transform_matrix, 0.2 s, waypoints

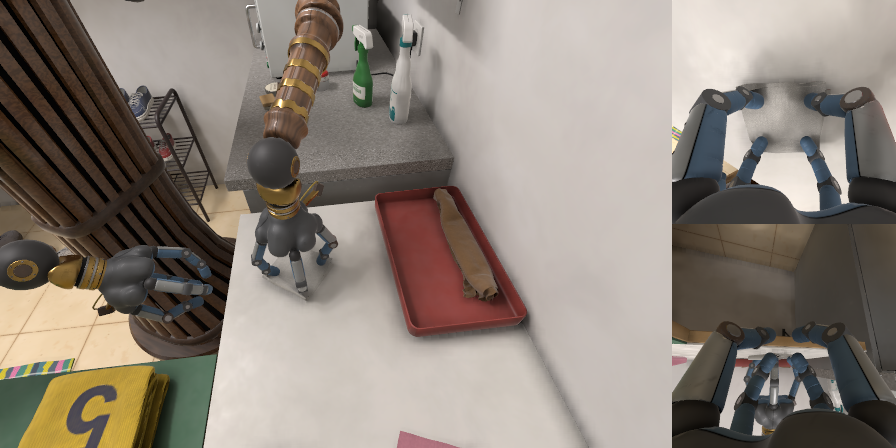R 397 -214 833, 56 46 -69, -8 86 51, 40, tips 0 -30 179, 30 0 179, 0 30 179, -30 0 179. L 587 -97 842, -1 1 -100, 83 55 0, 84, tips 0 52 179, 51 0 179, 0 -52 179, -52 0 179. Base. Camera 834 -444 1419, -26 62 -74, 94 33 -5
right matrix: -0.828 -0.078 0.556 0.397 0.229 0.857 0.462 -0.214 -0.512 0.510 -0.691 0.833; gripper: 0.040; thumb: 0.000 -0.030 0.179; index: 0.030 0.000 0.179; middle: 0.000 0.030 0.179; ring: -0.030 0.000 0.179
left matrix: -0.553 0.833 -0.006 0.587 0.833 0.553 0.006 -0.097 0.008 -0.001 -1.000 0.842; gripper: 0.084; thumb: 0.000 0.052 0.179; index: 0.051 0.000 0.179; middle: 0.000 -0.052 0.179; ring: -0.052 0.000 0.179
base: 0.000 0.000 0.000

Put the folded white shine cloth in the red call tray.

right matrix: -0.828 -0.078 0.555 0.397 0.229 0.857 0.462 -0.214 -0.512 0.510 -0.691 0.833; gripper: 0.039; index: 0.029 0.000 0.179; middle: 0.000 0.029 0.179
left matrix: -0.683 0.730 -0.005 0.586 0.730 0.683 -0.002 -0.098 0.002 -0.005 -1.000 0.839; gripper: 0.086; index: 0.053 -0.001 0.180; middle: -0.001 -0.053 0.179
